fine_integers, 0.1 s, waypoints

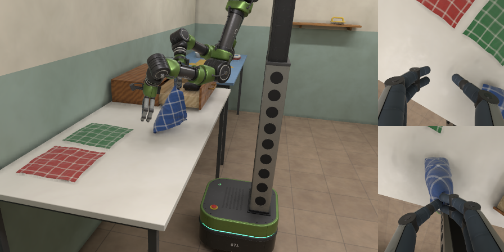R 358 268 241, 5 2 -100, 36 -93 0, 0, tips 0 -7 145, 12 6 146, -12 4 146. L 416 589 185, 19 10 -98, 46 -89 0, 42, tips 0 30 146, 12 -29 147, -12 -29 147. Base. Camera -32 1772 642, 20 -91 -37, -97 -22 3
35771,26777,24096,-30737,-5783,-792,0,0,-674,14473,1152,553,14610,-1152,400,14614,41584,58935,18502,-29856,-7339,-3171,4163,0,2989,14569,1151,-2853,14689,-1152,-2916,14703,0,0,0

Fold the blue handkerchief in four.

35566,25038,21965,-30849,-5486,-593,0,0,297,13974,1151,-244,14258,-1151,-374,14265,41591,58869,18478,-29853,-7211,-3192,4134,0,2976,14562,1152,-2766,14682,-1151,-2927,14697,-1,28,2
